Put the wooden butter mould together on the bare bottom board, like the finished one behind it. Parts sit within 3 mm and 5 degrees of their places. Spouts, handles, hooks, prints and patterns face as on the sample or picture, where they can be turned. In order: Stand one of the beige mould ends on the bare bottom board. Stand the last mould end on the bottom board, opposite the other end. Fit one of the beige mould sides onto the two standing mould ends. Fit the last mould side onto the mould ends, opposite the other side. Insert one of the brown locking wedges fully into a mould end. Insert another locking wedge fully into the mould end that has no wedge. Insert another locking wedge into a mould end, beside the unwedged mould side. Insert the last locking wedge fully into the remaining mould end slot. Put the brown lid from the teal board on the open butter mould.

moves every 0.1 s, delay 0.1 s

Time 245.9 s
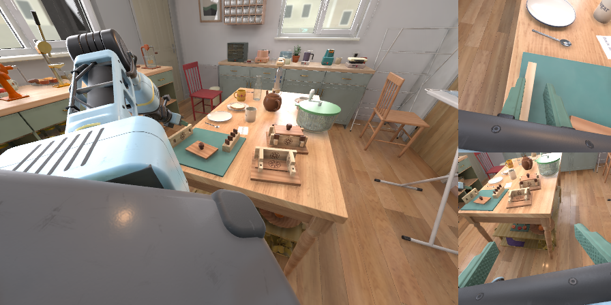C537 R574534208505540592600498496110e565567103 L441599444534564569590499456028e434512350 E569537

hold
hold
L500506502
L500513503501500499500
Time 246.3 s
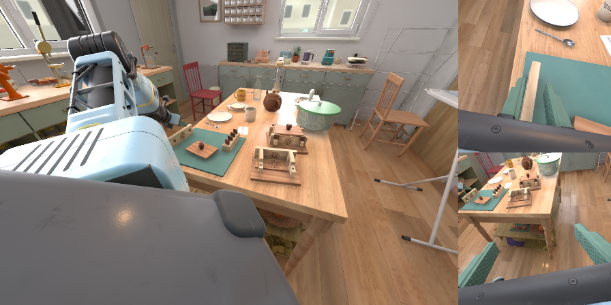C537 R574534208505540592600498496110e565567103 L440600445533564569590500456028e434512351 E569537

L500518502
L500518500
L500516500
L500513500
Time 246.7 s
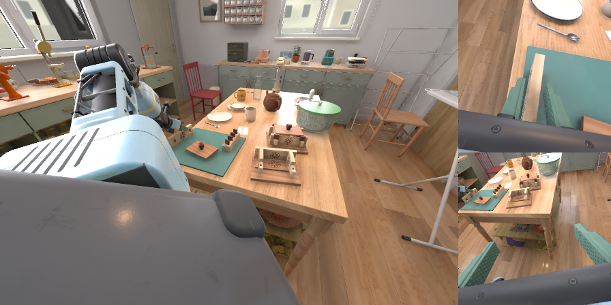C537 R574534208505540592600498496110e565567103 L440607445534563570590499456028e433518352 E569537

L500508500
hold
hold
L500499500500501501472
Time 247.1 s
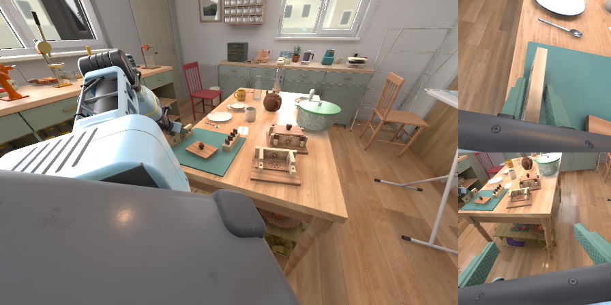C537 R574534208505540592600498496110e565567103 L440610445534563570590499457028e432521353 E569537

hold
L500500500500500500500
hold
hold
hold
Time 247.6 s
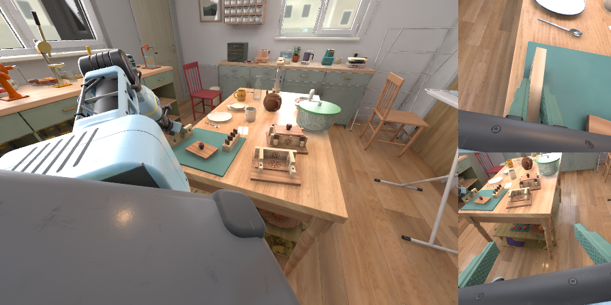C537 R574534208505540592600498496110e565567103 L440610445534563569590500456016e432521353 E569537

L500491500
L500481500
L500470500
L501464498
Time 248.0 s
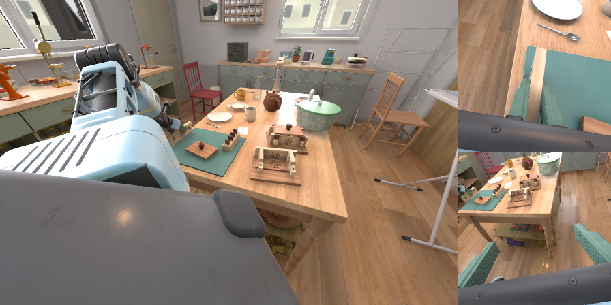C537 R574534208505540592600498496110e565567103 L440605445534563569590500456016e433518352 E569537

L510463492500503500500
L521468485500507500500
L533480477500510500500e501476486
L542491471500513500500e498481486
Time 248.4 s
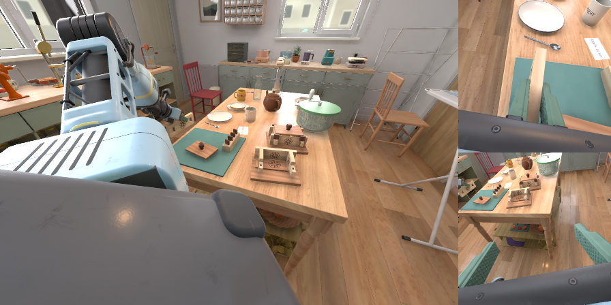C537 R574534208505540592600498496110e565567103 L446590440538563567587500450016e436505348 E569537

L546496468500514499500e498485488
L546498467499515500500e499487491
L546499467499515500500e500490493
L546500466500515500500e501492494
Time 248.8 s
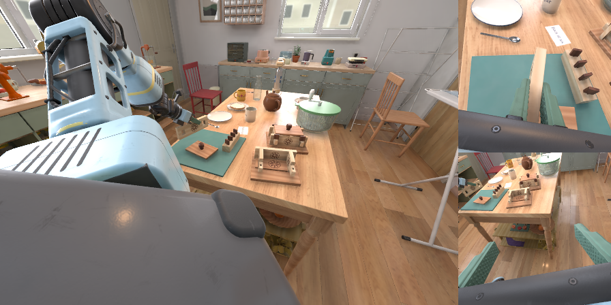C537 R574535208505540592600498496110e565567103 L466588426552564557574500433016e435498342 E569537

L546500466500515499500
L546500466500514499500
L545500466500514500500
L546500466500515500500
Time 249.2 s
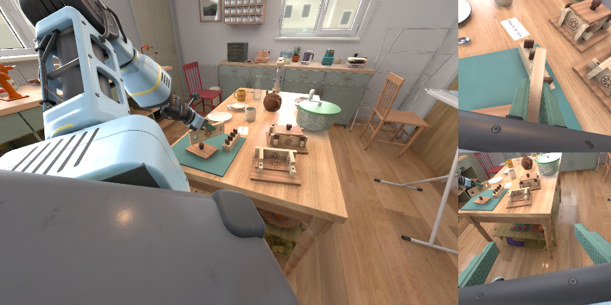C537 R574534208505540592600498496110e565567103 L486589411563563545558500419016e435495340 E569537

L546500466500515500500
L545500466499514500500
L544500466499514500500e507501504
L544499466500515500500
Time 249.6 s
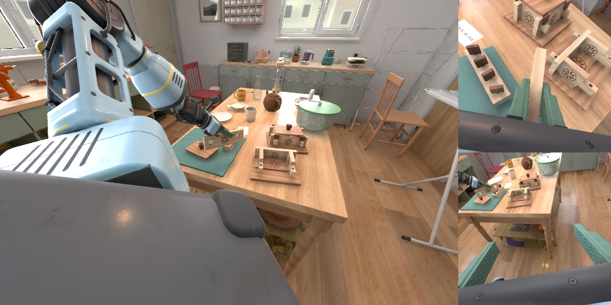C537 R574534208505540592600498496110e565567103 L507589396571564530539499408016e438494340 E569537

L544499466500514500500
L544500466500514500500
L544500466500514499500
L544501466500514499500
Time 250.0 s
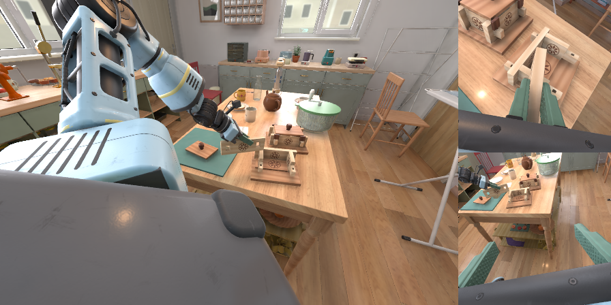C537 R574534208505540592600498496110e565567103 L526588381576563513518500402016e443495343 E569537

L544504467500514500500
L543507467500514500500
L539512469500513500500
L534518473500512500500
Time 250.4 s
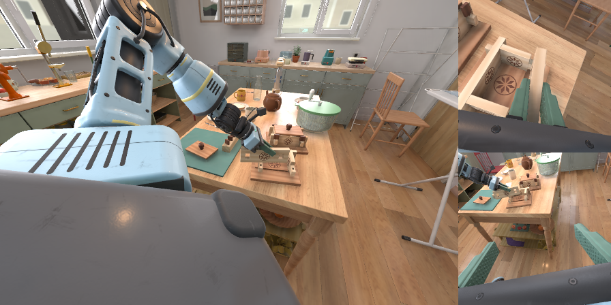C537 R574534208505540592600498496110e564567103 L545591366577563497496500400016e453498348 E569537

L527526479499509500500
L519531485499506500500
L509528493500503500500
L503520499
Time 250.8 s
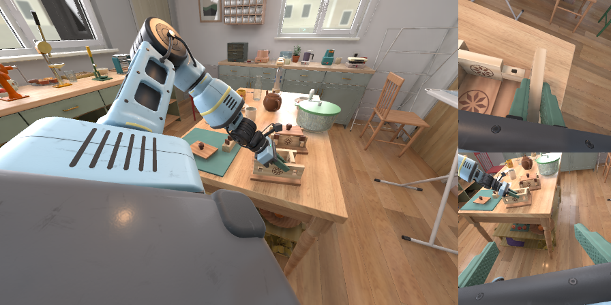C537 R574534208505540592600498496110e564567103 L556603358576563487484499401016e462509356 E569537

L500510500
hold
hold
hold
L500504503
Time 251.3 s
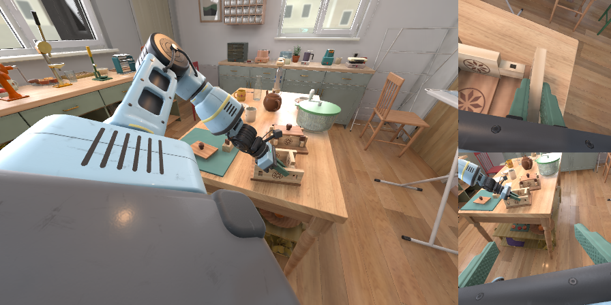C537 R574534208505540592600498496110e564567103 L556607358576563487484499401016e462515358 E569537

L501507505500501500500
L501506506e503505502
L501502507e502503501
L501501507e505500500
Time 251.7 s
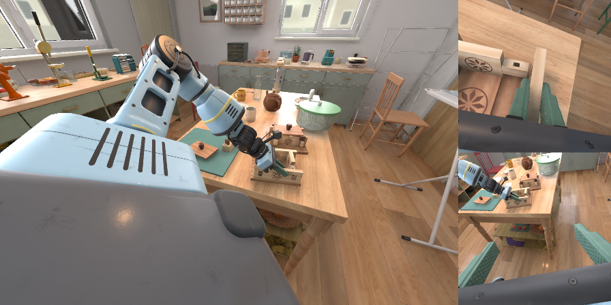C537 R574534208505540592600498496110e564567103 L557609359576563486483499402016e463517359 E569537

L501501506e506497499
L501501504e504497499
Le501500500
hold
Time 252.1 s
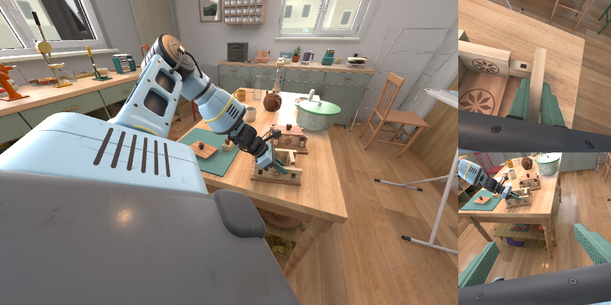C537 R574534208505540592600498496110e564567103 L557609362576563486483499401016e465516359 E569537

hold
L500501505
L501500510
L502500513
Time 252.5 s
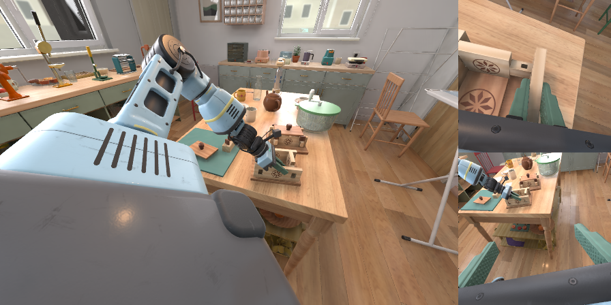C537 R574534208505540592600497496110e565567103 L557609363576563486483499401016e466516359 E569537

L502500513
L502500511
L502500509
L501501508
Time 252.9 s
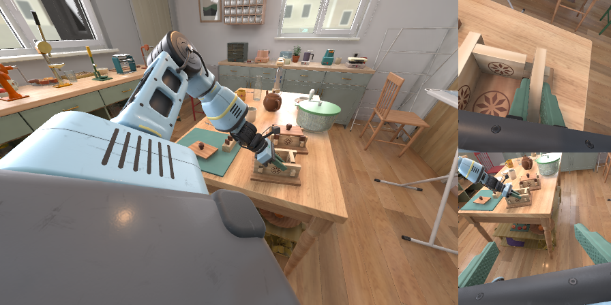C537 R574534208505540592600498496110e565567103 L558609368576563486483499402016e470514358 E569537

L501501507
hold
hold
L500501501
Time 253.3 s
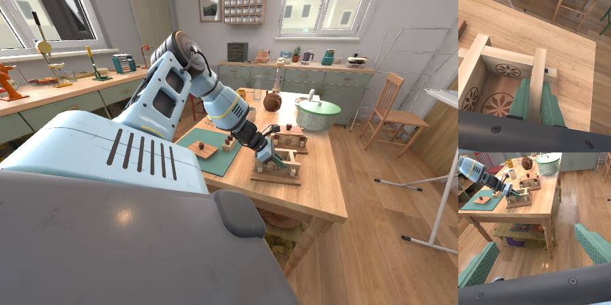C537 R574534208505540592600497496110e565567103 L559609371576563486483499402016e472514358 E569537

hold
L500501501501500500512
hold
hold
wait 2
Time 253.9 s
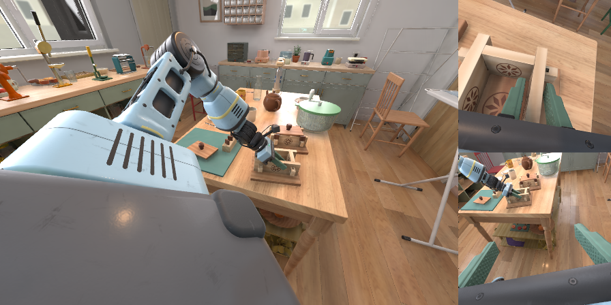C537 R574534208505540592600498496110e565567103 L558609371576563486483500402028e472515358 E569537

hold
L500492500
L499483500
L496475503500498500500
L490471508500494501510
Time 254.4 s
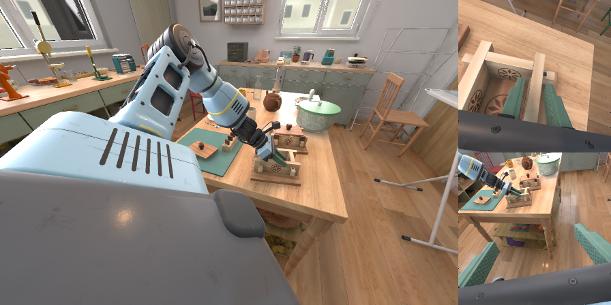C537 R574534208505540592600498496110e564567103 L558604371576563487483500401028e471511357 E569537

L479478516500489501500
L470489524500485501500
L466496528499484501500
L465497528499483501500
